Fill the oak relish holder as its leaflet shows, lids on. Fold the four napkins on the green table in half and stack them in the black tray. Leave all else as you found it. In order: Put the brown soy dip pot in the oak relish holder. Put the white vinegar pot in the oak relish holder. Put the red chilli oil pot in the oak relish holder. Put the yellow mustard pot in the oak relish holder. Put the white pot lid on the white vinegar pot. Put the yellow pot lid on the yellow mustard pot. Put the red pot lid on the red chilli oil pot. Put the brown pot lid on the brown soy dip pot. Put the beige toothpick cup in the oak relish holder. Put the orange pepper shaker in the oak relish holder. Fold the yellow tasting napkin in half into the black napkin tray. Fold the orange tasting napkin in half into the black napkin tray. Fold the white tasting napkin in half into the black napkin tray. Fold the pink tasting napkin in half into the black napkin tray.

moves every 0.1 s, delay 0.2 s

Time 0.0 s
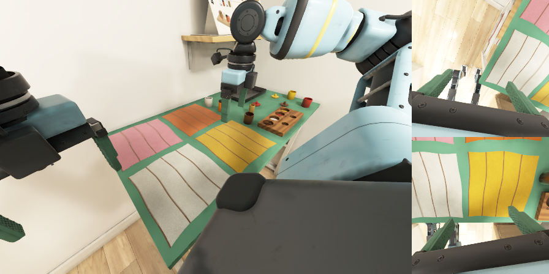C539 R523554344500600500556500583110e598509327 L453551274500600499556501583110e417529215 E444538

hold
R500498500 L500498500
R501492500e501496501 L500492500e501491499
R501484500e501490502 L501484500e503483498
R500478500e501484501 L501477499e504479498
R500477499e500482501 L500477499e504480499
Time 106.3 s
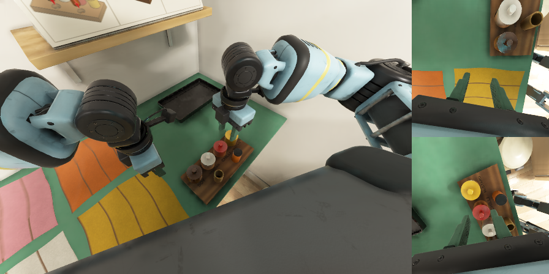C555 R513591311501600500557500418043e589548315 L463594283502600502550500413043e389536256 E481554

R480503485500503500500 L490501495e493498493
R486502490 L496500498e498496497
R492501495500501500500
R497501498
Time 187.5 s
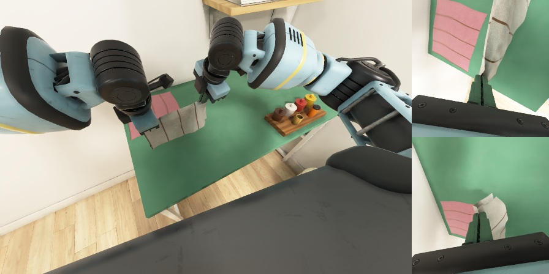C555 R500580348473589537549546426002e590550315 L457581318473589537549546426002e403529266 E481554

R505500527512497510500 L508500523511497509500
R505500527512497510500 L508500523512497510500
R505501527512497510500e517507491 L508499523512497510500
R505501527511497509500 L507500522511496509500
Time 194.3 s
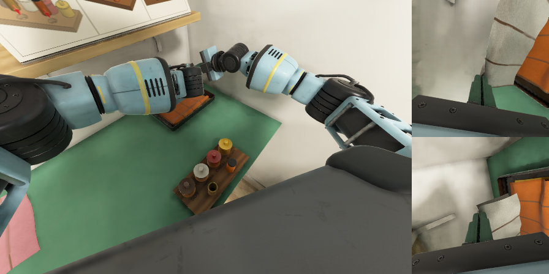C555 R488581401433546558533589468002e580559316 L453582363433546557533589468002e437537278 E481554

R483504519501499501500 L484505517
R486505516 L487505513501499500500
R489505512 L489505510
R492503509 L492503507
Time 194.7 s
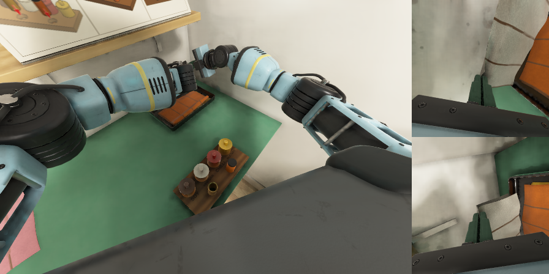C555 R479584410430545556533589470002e564560317 L446584371431545556534589470002e441540278 E481554

R496502506 L495502504500500501500
R500504502500500500500 L499504501
R502506499500500499500 L502507499499499499500
R505511497499500498500 L504511497498499498500
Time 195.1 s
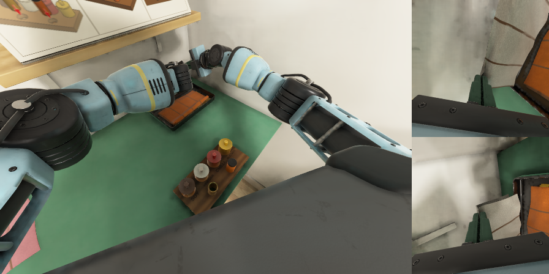C555 R478585412430545556533589470002e558560316 L444585373431545557533589470002e442542278 E481554

R506514495498500497500 L506514494498500497500
R508515493496500496500 L508515492497500496500
R510515492496500495500 L509516492496500495500
R511516491495500494500 L511516491495500495500
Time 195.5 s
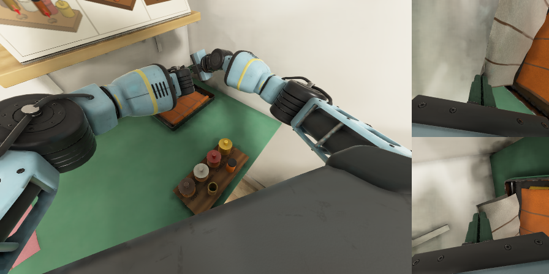C555 R481591409433550554538586466002e561561316 L447592370433551554538586466002e442544278 E481554

R512516491495500494500e512497501 L511515490495500494500
R512514490495500494500 L511514490495500494500
R512513490495500494500 L511514490495500494500
R511513490495500494500 L511514490495500494500
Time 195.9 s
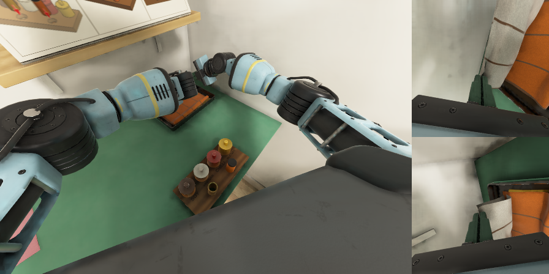C555 R486598405438560550545580460002e567561316 L452598366438560550545580460002e441546278 E481554

R511513491495500494500 L511514490495500494500
R512513490496500494500 L511514490496500495500e500501500
R512513490496500494500 L512514490496499495500
R512513490495500495500 L513513490495500495500
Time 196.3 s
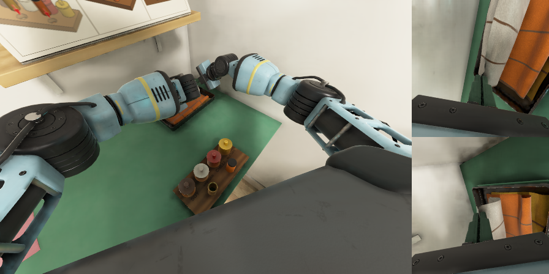C555 R490603401443568546551574456002e571561316 L456604362443568546551573455002e440548278 E481554

R513514490495500495500 L512513489495500494500
R513513489496500495500 L512513489496500494500
R512512489496500495500 L512513489496500495500
R512511490497500495500 L512511489496500496500
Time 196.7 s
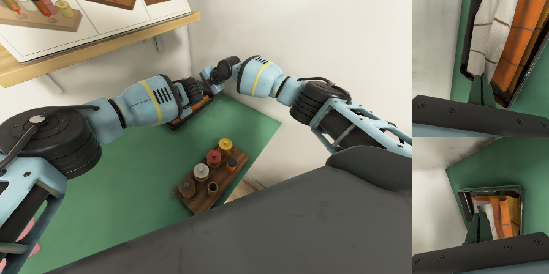C555 R496609397448575542556566451002e575561316 L462610357449575542557566451002e440550278 E481554

R511510491497500496500 L511509491497500497500
R508507493497500497500 L508507493498500498500
R505504496 L505505495498500498500
hold
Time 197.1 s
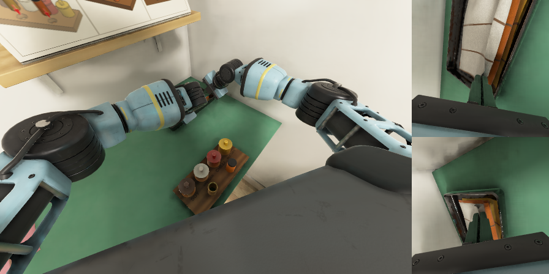C555 R500613393453580538560561448002e578562315 L467614353453580538560561448002e441552278 E481554

hold
R500500500
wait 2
R501500499 L501500499501500501500
R502500498501500501500 L502500498502500502500
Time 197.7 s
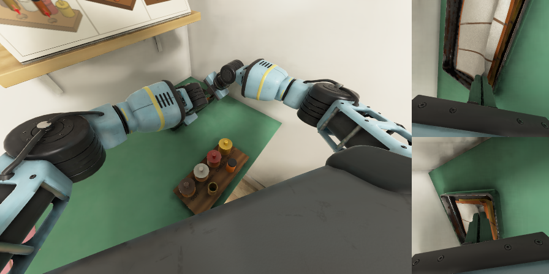C555 R501613392453580538560560448002e579562315 L467614352454580537561559447002e441552278 E481554

R503500498502500502500 L503501498502500503500
R503500498503500503500 L503501498502500503500
R502500499503500503500 L502500498502500503500
R501501499502500502500
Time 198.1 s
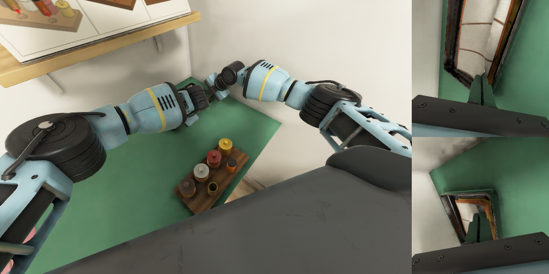C555 R502613391451578539559562449002e582563314 L468615352451578540559563449002e441553278 E481554

L500500500501499501500
hold
hold
hold
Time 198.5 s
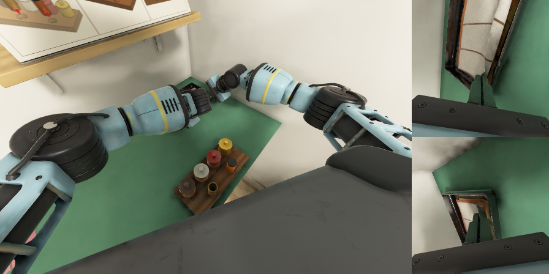C555 R502614391449576541558565451002e584563314 L468615351449576541558565451002e442553278 E481554

R500499500500500500514 L500499499500500500514
R501497500500500500512 L500497499500500500512
R502495499 L502495498
R503493497e506493500 L504493497
R504491496 L504491497
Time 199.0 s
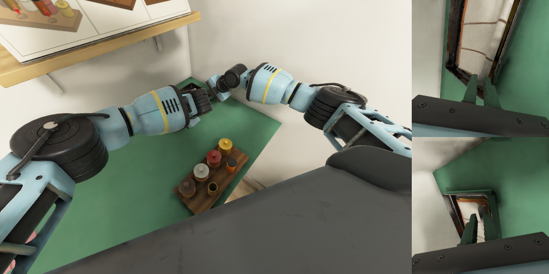C555 R502612391449576541558565451014e584563314 L469614351449576541558565451014e442552278 E481554

R504489496 L504489497
R502488497 L503488498
R500486500 L501486499
R498487502 L497487502
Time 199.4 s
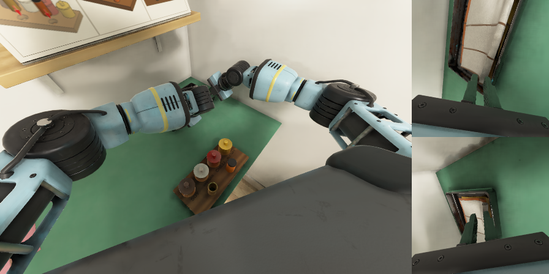C555 R504609389450576541558565451014e587560314 L470610350449576541558565451014e441550278 E481554

R497489504 L495489503
R497493503 L497494502
hold
hold
